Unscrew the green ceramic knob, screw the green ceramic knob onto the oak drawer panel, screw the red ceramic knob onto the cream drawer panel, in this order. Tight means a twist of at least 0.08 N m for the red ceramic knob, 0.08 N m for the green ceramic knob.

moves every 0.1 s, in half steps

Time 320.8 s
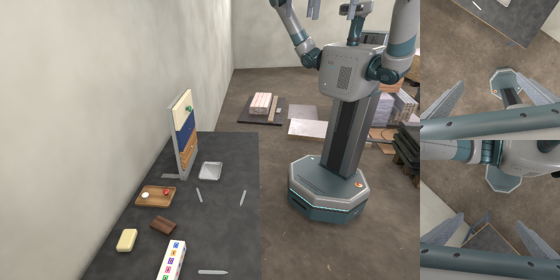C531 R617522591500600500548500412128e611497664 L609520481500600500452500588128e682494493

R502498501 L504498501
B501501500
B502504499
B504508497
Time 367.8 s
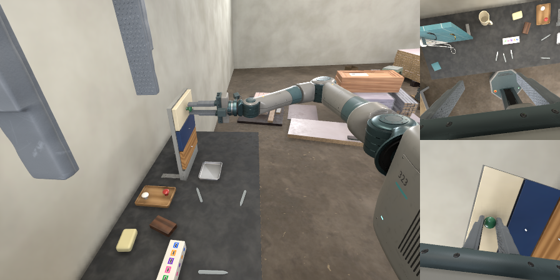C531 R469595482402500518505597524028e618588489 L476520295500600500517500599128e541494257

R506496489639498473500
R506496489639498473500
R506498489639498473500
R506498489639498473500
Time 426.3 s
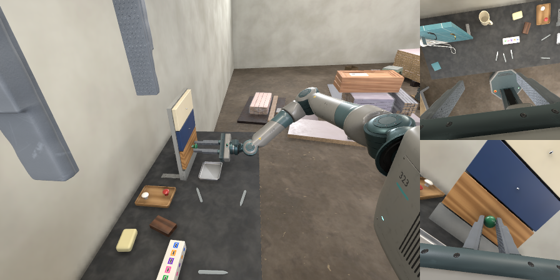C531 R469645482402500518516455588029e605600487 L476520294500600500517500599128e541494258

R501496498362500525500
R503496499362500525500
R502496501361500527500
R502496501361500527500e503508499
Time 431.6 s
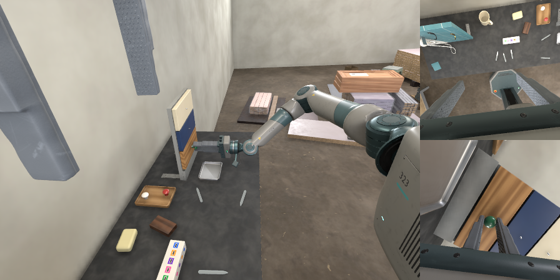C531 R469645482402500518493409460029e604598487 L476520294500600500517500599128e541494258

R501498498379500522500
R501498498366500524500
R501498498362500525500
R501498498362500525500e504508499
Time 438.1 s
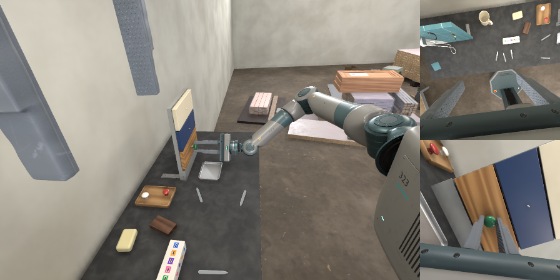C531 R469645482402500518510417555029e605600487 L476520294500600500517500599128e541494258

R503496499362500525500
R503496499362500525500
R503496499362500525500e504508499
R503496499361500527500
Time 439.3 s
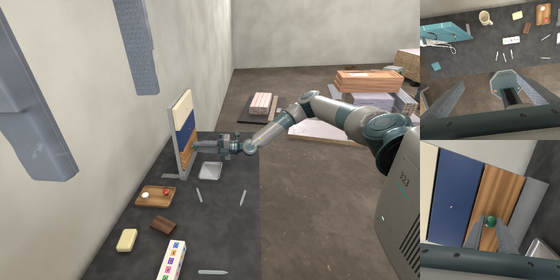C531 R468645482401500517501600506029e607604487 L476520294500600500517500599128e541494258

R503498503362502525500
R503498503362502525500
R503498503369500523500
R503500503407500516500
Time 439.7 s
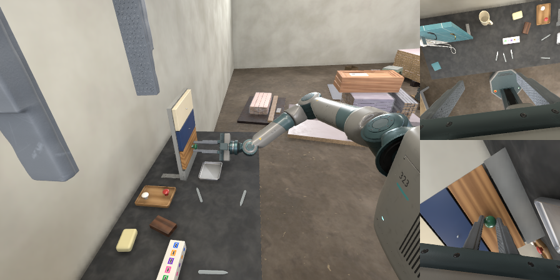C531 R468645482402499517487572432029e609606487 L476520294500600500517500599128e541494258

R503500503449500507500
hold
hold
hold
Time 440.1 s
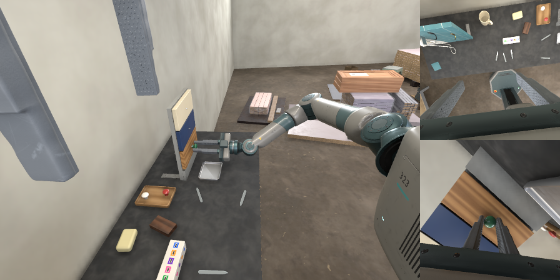C531 R468645482401500517485555417029e609607487 L476520294500600500517500599128e541494258

hold
R504500501504500499514
R504500501516500497508e494496500
R503500499554500490500
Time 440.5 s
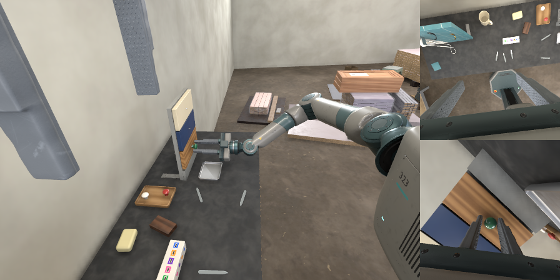C531 R469645483402500517486559420037e609606487 L476520295500600500517500599128e541494258

R501496496594500482500
R501496496623500477500
R501496496634500476500
R501496498636500476500e489492501
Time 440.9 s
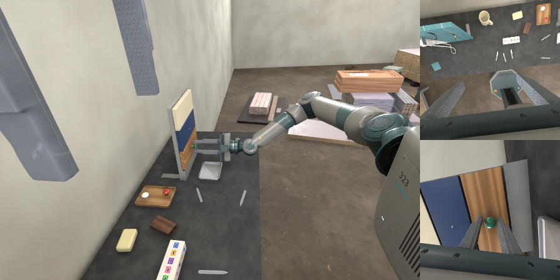C531 R469645482402500517496597477037e609605487 L476520294500600500517500599128e541494258

R501498498638500475500
R501496498638500475500
R501496496638500475500
R501496496638500475500e489490501
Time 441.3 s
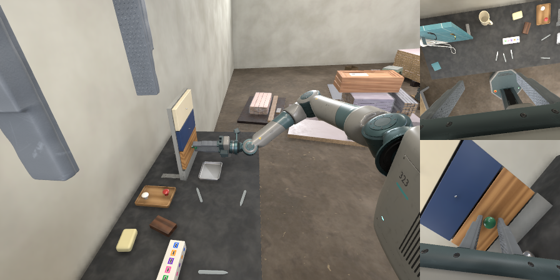C531 R469645482402500518510583555037e608604487 L476520294500600500517500599128e541494258

R501498498638500475500
R501496498636500475500
R503498499636500475500
R503498499638500475500
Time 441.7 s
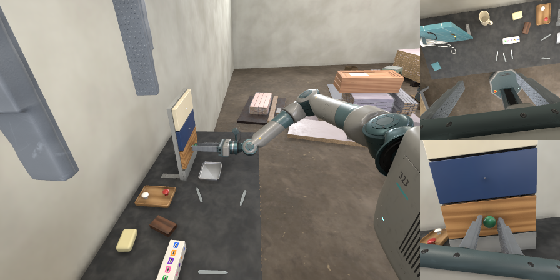C531 R469645482402500518518516597037e606602487 L476520294500600500517500599128e541494258

R503496499638500475500e487490500
R501496498638500475500
R501494496638500475500
R501496496638500475500
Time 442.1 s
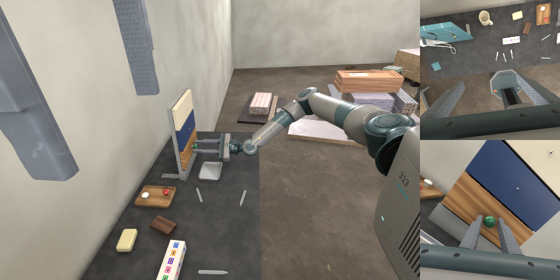C531 R469645482402500518514438577037e605600487 L476520294500600500517500599128e541494258

R503498499638500475500
R501498498636500475500e487488500
R501498498637500473500
R501494498638500475500
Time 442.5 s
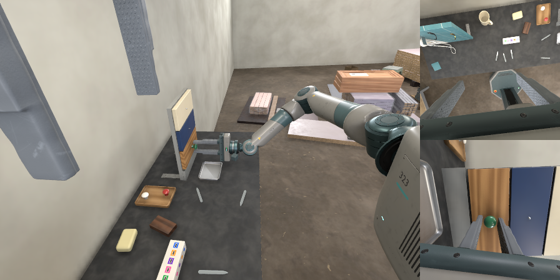C531 R468645482402500518501400507037e604599487 L476520294500600500517500599128e541494258

R503496499630500475500
R503498499593500484500
R503496499549500491500
hold
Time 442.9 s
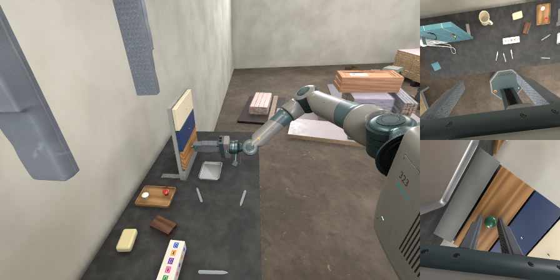C531 R469645482402500518493410458037e603598487 L476520294500600500517500599128e541494258

R501496496504500499494
hold
R501498496500500500494
hold
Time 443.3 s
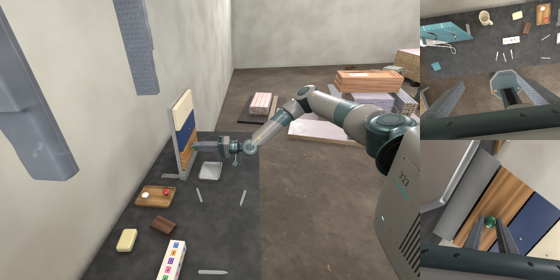C531 R469645482402500518492410457029e603598487 L476520294500600500517500599128e541494258

R503498499493500502500
R503498499455500509500
R503498499411500515494
R503498499379500522500e498504499
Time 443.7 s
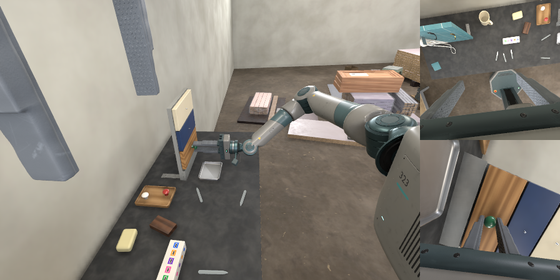C531 R469645482402500518498401487029e604598487 L476520294500600500517500599128e541494258

R501498498366500524500
R501498498362500525500
R501498498362500525500
R501498498362500525500
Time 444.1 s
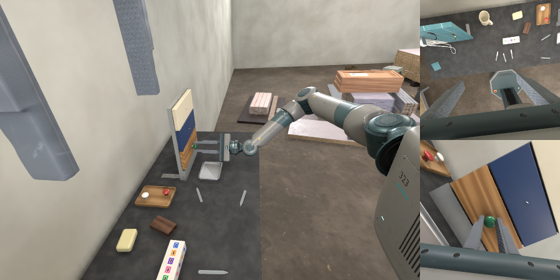C531 R469645482402500518512423563029e604600487 L476520294500600500517500599128e541494258

R503496499362500525500
R503496499362500525500
R503496499362500525500e504508499
R503496499361500527500
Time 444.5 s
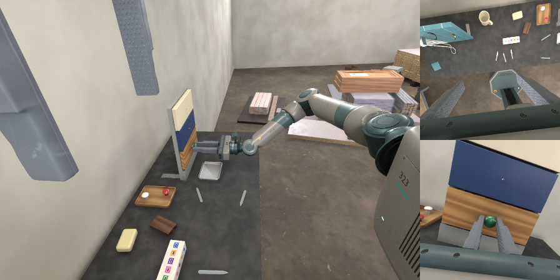C531 R468645482402500518518495598029e606601487 L476520294500600500517500599128e541494258

R502496501361500527500
R502496501361500527500e498504499
R502496501361500527500
R502496501361500527500
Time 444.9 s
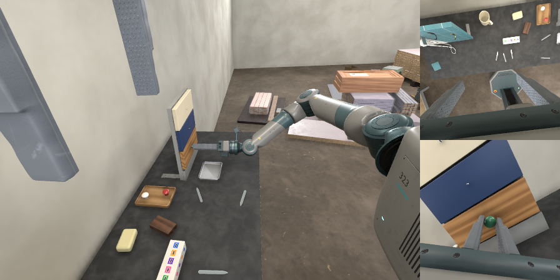C531 R468645482402500518513571569029e606602487 L476520294500600500517500599128e541494258

R502496501362500525500
R502496501362500525500
R502496501362500525500
R501498503362502525500
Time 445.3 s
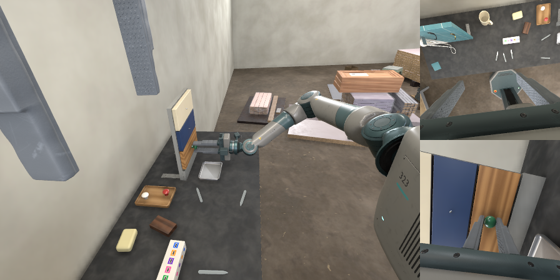C531 R468645482401500517499600495029e608604487 L476520294500600500517500599128e541494258

R501498503362502525500e503508499
R501498503362502525500
R501498503369502523500
R502498501407500516500
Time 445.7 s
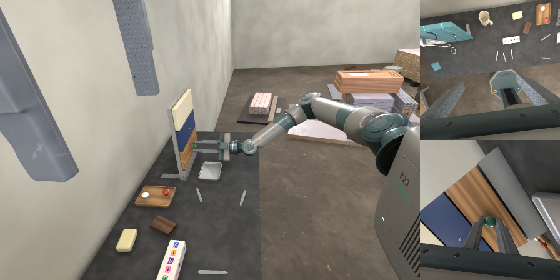C531 R468645482402500517487566426029e608606487 L476520294500600500517500599128e541494258

hold
R502500501482500503500
hold
hold
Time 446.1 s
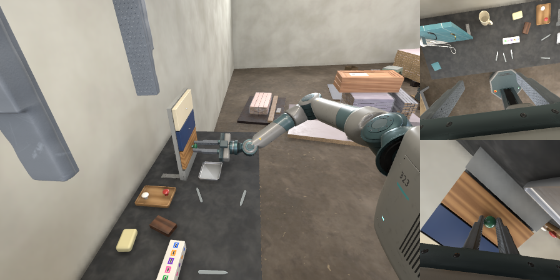C531 R468645482402499517485555418029e609607487 L476520294500600500517500599128e541494258

hold
R502500501505500497514
R502500501516500497508
R502500501554500490500
R502500501594500482500e491490501
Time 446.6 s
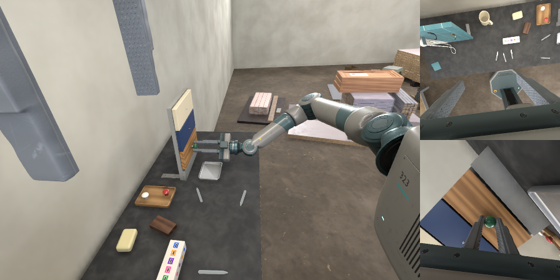C531 R468645482402499517487568428029e609607487 L476520294500600500517500599128e541494258

R502500501623502477500
R502500501634502474500
R501496498639500473500
R501494496639500473500
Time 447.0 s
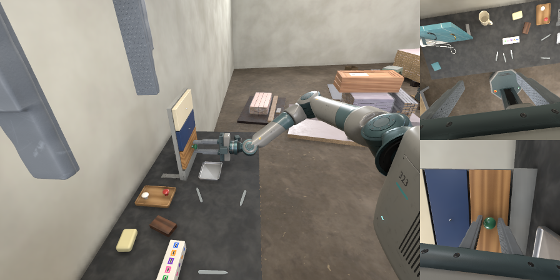C531 R468645483402500518500600497037e608605487 L476520295500600500517500599128e541494258

R503496497638500475500
R501496496638500475500e489490501
R501498498638500475500
R501496498638500475500
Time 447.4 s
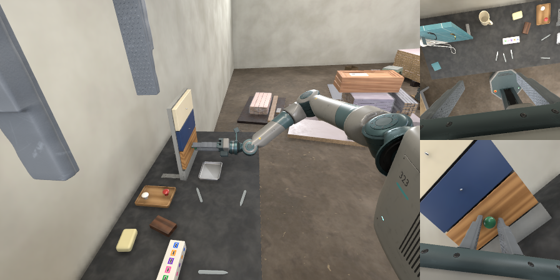C531 R468645482402500518513570570037e607603487 L476520294500600500517500599128e541494258

R503498499638500475500
R503496499636500475500
R501496498636500475500e489488501
R501496496639500473500
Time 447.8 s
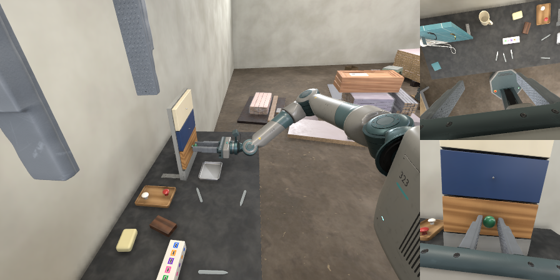C531 R468645482402500518518495598037e606602487 L476520294500600500517500599128e541494258

R501496496639500473500
R501498496639500473500
R503498499636500475500
R501496498636498475500e487488500
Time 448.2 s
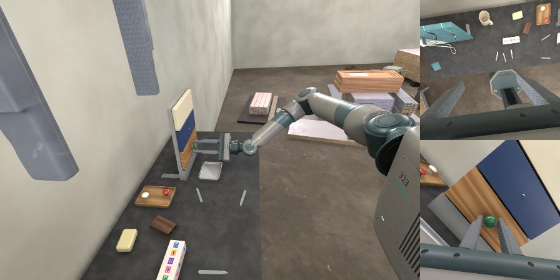C531 R469645482402500518511423563037e605600487 L476520294500600500517500599128e541494258

R503496499638498475500
R501496498638500475500
R501496498638500475500
R501496498629500476500
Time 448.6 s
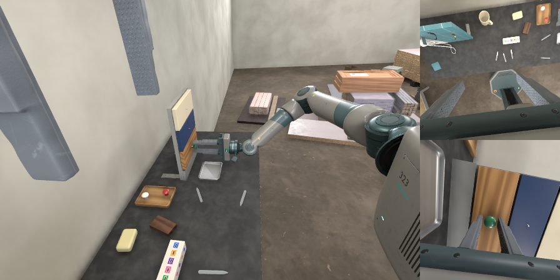C531 R468645482402500518498401487037e604598487 L476520294500600500517500599128e541494258

R503496499594500482500
hold
hold
R501498498504500499494
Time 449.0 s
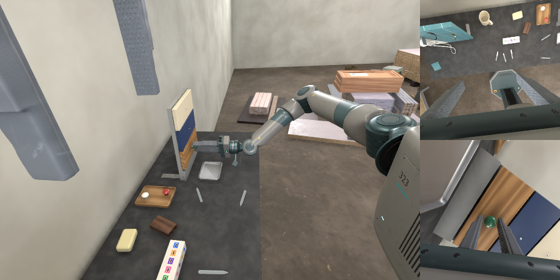C531 R468645482402500518492410457037e604598487 L476520294500600500517500599128e541494258

hold
R501498498500500500494
hold
R503498499491500501500
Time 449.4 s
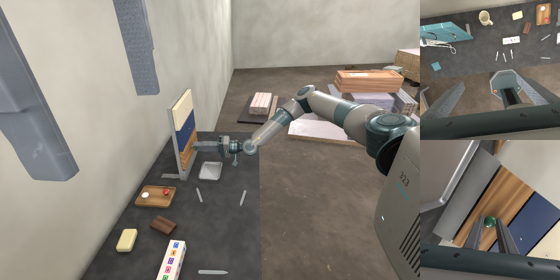C531 R468645482402500518492410457029e603598487 L476520294500600500517500599128e541494258

R503498499453500508500
R503498499411500515494e498504499
R503498499379500522500
R501498498366500524500
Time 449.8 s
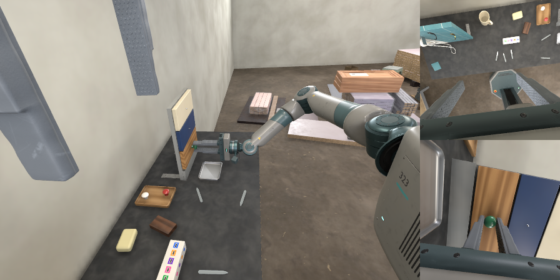C531 R468645482402500518502400507029e604598487 L476520294500600500517500599128e541494258

R501498498364500525500
R501498498362500525500
R503496499362500525500e504508499
R503496499362500525500
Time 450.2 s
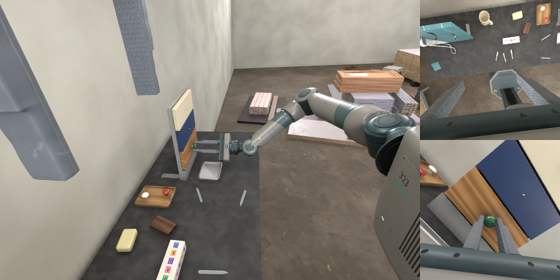C531 R468645482402500518514438577029e605601487 L476520294500600500517500599128e541494258

R503496499362500525500
R503496499362500525500e504508499
R503496499362500525500
R503496499361500527500
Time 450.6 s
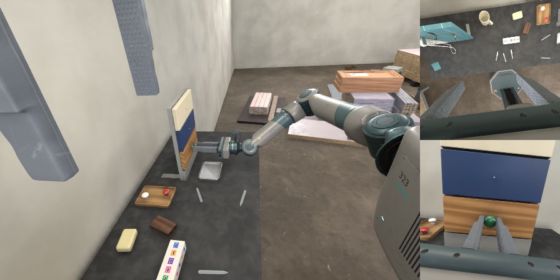C531 R468645482402501518518516597029e606602487 L476520294500600500517500599128e541494258

R502496501361500527500e498504499
R502496501361500527500
R502496501361500527500
R502496501361500527500
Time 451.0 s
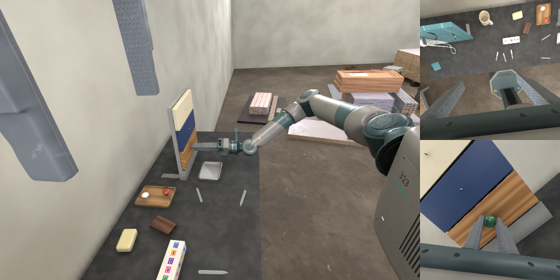C531 R468645482401500517510584554029e607603487 L476520294500600500517500599128e541494258

R501496503362502525500
R503496503362502525500
R503498503362502525500
R503498503362502525500e503510499
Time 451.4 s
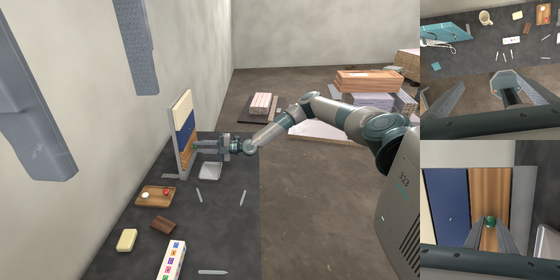C531 R468645482401500517495597475029e608605487 L476520294500600500517500599128e541494258

R503498503362502525500
R503498503369500523500
R503500503407500516500
hold
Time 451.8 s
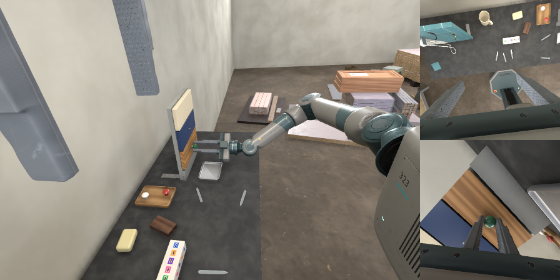C531 R468645482402499518485558420029e609607487 L476520294500600500517500599128e541494258

R504500501
hold
hold
R504500501503500497515
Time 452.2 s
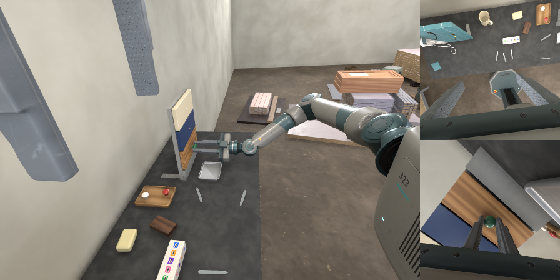C531 R468645482402499518485555418030e609607487 L476520294500600500517500599128e541494258

R504500501514500496508
R503498499552500489500
R501496496593500484500e489490501
R499496496622500478500
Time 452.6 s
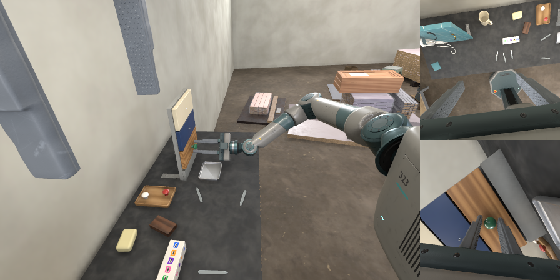C531 R469645483402500518489580441037e609606487 L476520295500600500517500599128e541494258

R499496497634500476500
R501498498636500475500
R503496499638500475500
R503498499639500473500
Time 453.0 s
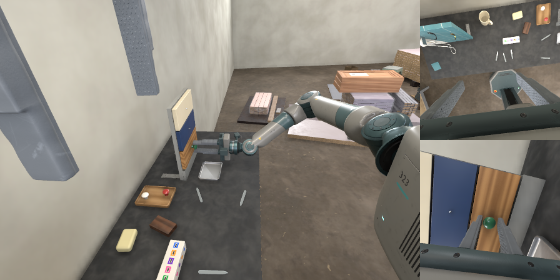C531 R468645483402500517503598517037e608604487 L476520294500600500517500599128e541494258

R501496496638500475500e491490501
R501496496638500475500
R501496496638500475500
R501496498636500475500
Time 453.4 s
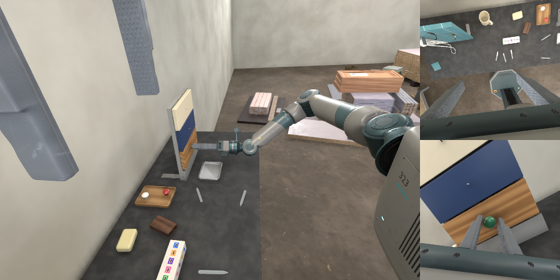C531 R468645482402500518514562577037e607603487 L476520294500600500517500599128e541494258

R501498498636500475500e489488501
R501496498638500475500
R501496498638500475500
R503496499638500475500
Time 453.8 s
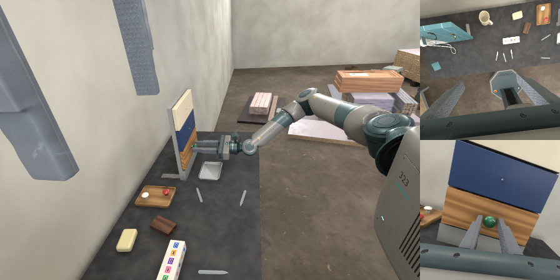C531 R468645482402500518517474595037e605601487 L476520294500600500517500599128e541494258

R503496499638500475500
R503498499638500475500
R501496498638500475500e487490500
R501496496638500475500
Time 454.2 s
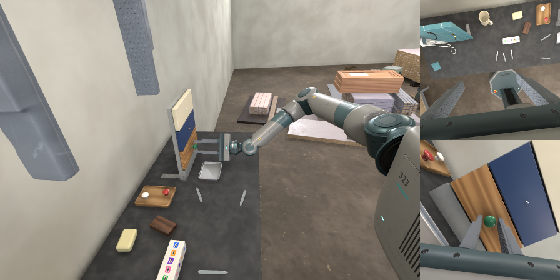C531 R468645483402500518509411546037e605600487 L476520294500600500517500599128e541494258

R501496496636500475500
R503498497637500473500
R503498499630500475500
R501496498593500484500
